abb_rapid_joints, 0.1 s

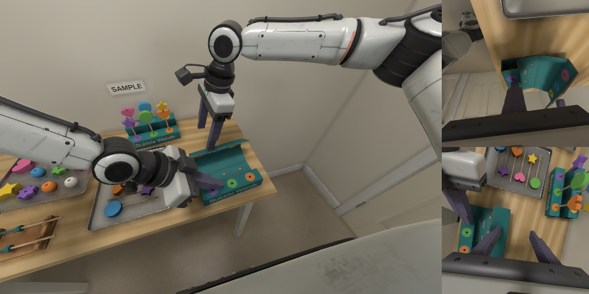R joints 105 29 -100 93 105 -74 -35, 499 -61 114, 9 22 -97, 99 12 12, 80. L joints 130 11 -143 125 129 4 163, 352 -62 55, 8 -65 -76, 99 12 0, 0. Torso joints 338. Base. Camera 145 -19 446, 65 -17 -74, -25 -97 0
T_ROB_R: MoveAbsJ [105.4,29.0,-99.6,93.0,104.6,-73.9,-35.3], vmax, fine, tool0;
T_ROB_R: g_MoveTo 80.3;
T_ROB_L: MoveAbsJ [129.9,10.8,-142.5,125.0,128.7,4.1,163.0], vmax, fine, tool0;
T_ROB_L: g_MoveTo 0.0;
Set_torso [338.0];
Set_base [0.0,0.0,0.0];

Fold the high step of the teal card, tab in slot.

T_ROB_R: MoveAbsJ [103.3,27.6,-99.4,89.1,108.4,-77.2,-37.7], vmax, fine, tool0;
T_ROB_R: g_MoveTo 80.4;
T_ROB_L: MoveAbsJ [129.1,9.7,-142.9,124.4,128.9,4.1,163.0], vmax, fine, tool0;
Set_base [0.0,-0.1,0.0];
